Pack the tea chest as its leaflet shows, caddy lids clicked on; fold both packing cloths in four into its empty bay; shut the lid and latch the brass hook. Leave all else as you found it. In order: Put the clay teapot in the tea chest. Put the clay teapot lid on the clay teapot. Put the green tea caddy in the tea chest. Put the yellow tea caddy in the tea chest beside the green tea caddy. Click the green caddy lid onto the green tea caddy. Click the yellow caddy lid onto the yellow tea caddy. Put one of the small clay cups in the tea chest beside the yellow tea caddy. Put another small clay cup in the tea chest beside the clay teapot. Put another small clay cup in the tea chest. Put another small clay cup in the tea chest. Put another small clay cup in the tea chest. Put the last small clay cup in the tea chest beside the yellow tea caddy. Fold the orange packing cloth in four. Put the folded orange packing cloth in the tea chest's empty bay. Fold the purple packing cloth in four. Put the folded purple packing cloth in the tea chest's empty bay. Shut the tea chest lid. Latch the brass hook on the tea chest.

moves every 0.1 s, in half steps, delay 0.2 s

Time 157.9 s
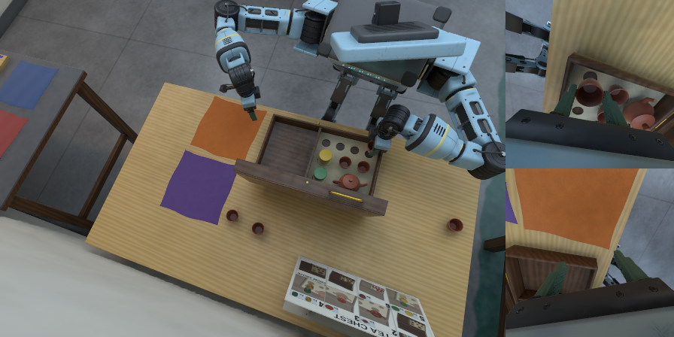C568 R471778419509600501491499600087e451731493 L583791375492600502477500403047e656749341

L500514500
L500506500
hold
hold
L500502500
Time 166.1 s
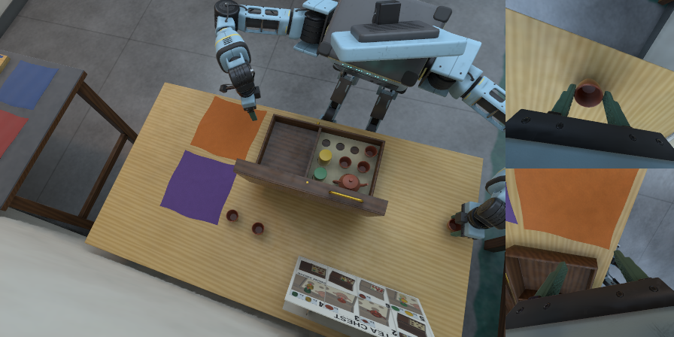C568 R471778419509600501491499600087e451731493 L647804301492600502476500403051e698752362

L500500500500500500497
hold
L500500500500500500497
hold
hold
L500500500500500500497
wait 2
L500490500
L500480500
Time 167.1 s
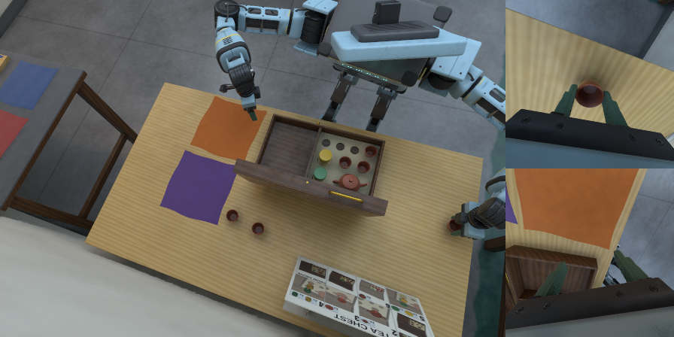C568 R471778419509600501491499600087e451731493 L647804301492600502476500403046e698752362

L499466502e499488497
L498456504e499486497
L493454510e502486501
L484458521
L468468540
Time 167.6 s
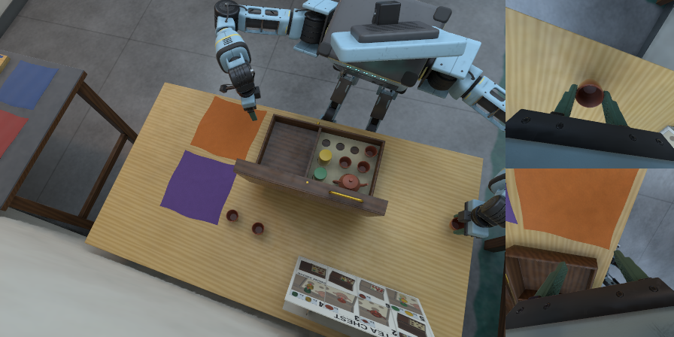C568 R471778419509600501491499600087e451731493 L646797301492600502476500403046e698749361

L455480556
L449486564
L445488567
L445490567
L444490569
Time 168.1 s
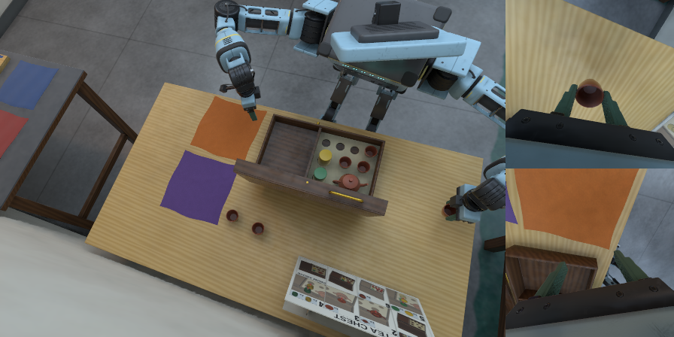C568 R471778419509600501491499600087e451731493 L638790311492600502476500403046e699748362

L442488568
L442488568
L444490569e478494481
L442490568e475492478
L441492567
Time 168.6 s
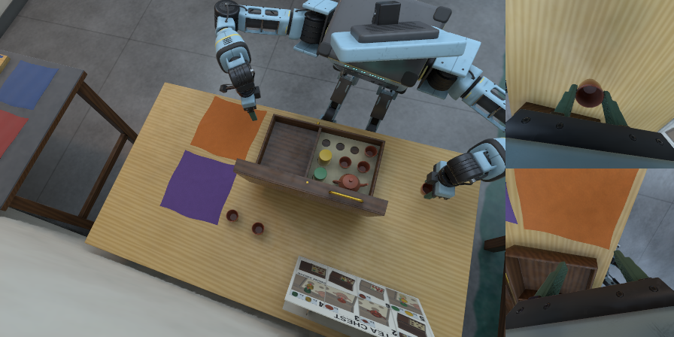C568 R471778419509600501491499600087e451731493 L621786332492600502476500403046e696748360

L438496564
L435498560
L433500560
L431500559
L431500559
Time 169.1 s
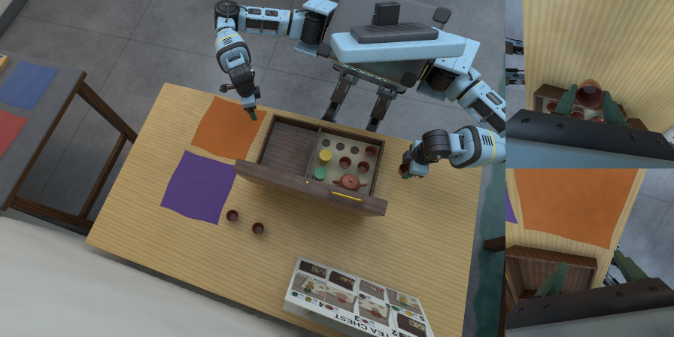C568 R471778419509600501491499600087e451732493 L605784351492600502476500403046e684747351

L431500559
L430500558499500502500e416494472
L430502558e409492478
L432504557e406494484
L437508550502500501500e416496490
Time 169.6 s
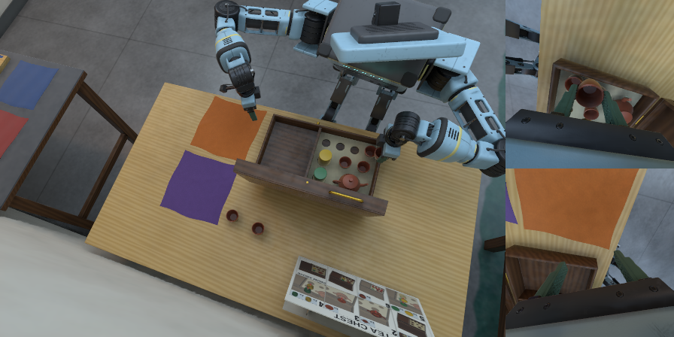C568 R471778419509600501491499600087e451731493 L588784365492600502476500403046e661747342

L448514542e429504496
L466524526e457516498
L483534514e480520500
L494536504
L497532501
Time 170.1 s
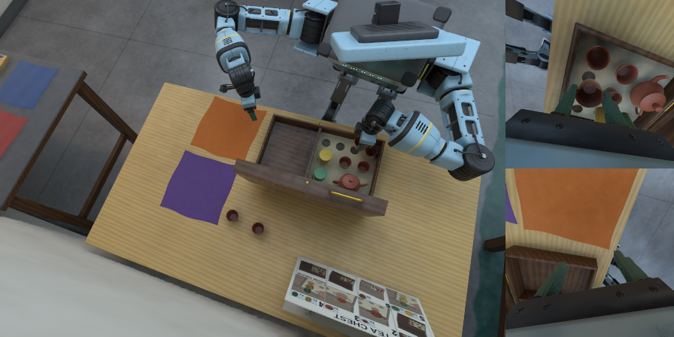C568 R471778419509600501491499600087e451731493 L571787379492600502476500403046e641747340

L500524500
L500516500
hold
hold
hold
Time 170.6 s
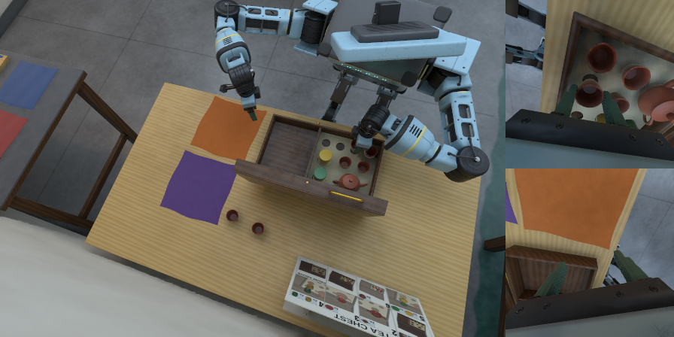C568 R471778419509600501491499600087e451731493 L570796380492600502476500403046e640752340

L500502500
L500508500
L503510499
L503510499
L500510500
L500510500
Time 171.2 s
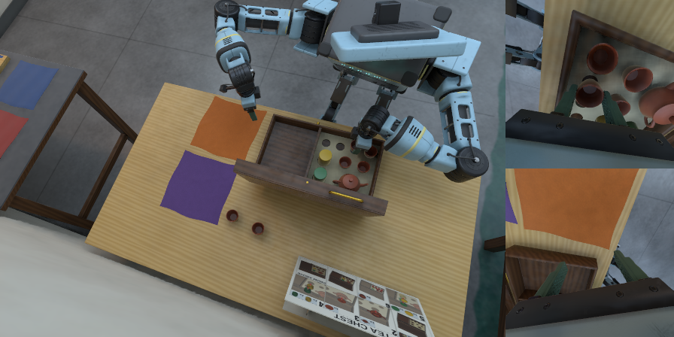C568 R471778419509600501491499600087e451731493 L570797380492600502476500403046e641753340

L500510500
L500510500
L500508500
L500508500
L500508500
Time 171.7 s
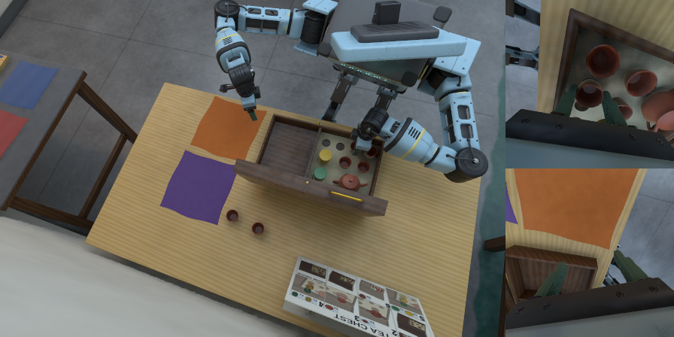C568 R471778419509600501491499600087e451731493 L570800380492600502476500403046e641755340

L500508500
L500508500
L500500500
hold
hold
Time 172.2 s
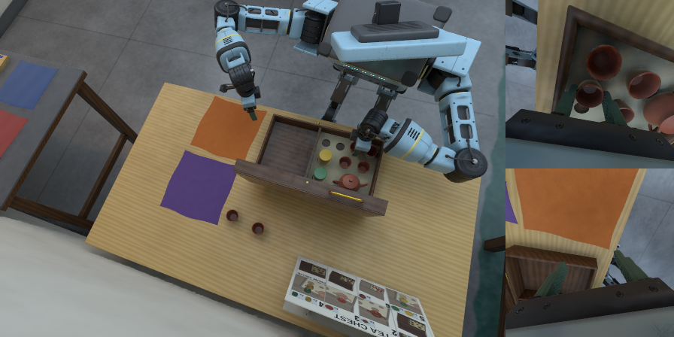C568 R471778419509600501491499600087e451731493 L570802380492600502476500403046e641756340

hold
hold
hold
L500500500500500500506
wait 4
L500494500
L501484498
L501472498
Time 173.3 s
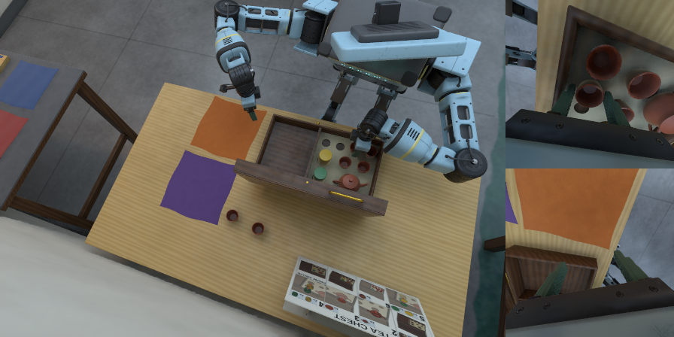C568 R471778419509600501491499600087e451731493 L570802380492600502476500403052e641756340

L503462497
L507454494500498500500
L516454490500494500500
L531458481501488498500
L546462471502482496503
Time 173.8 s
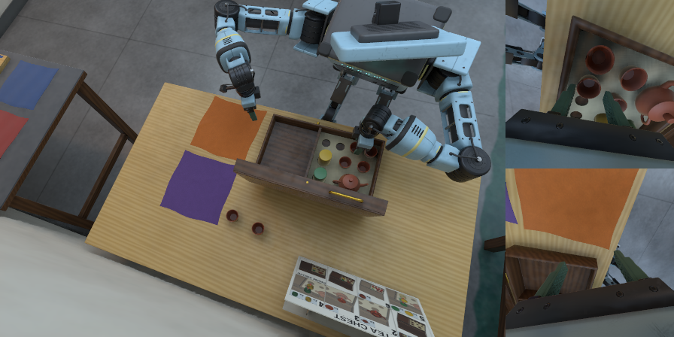C568 R471778419509600501491499600087e451731493 L571793379491600502477500403052e642751340

L558468465500478496500
L564472461499474497500
L566476457500472496500e577482515
L566480457502472496500e579482521
L566486457502472496500
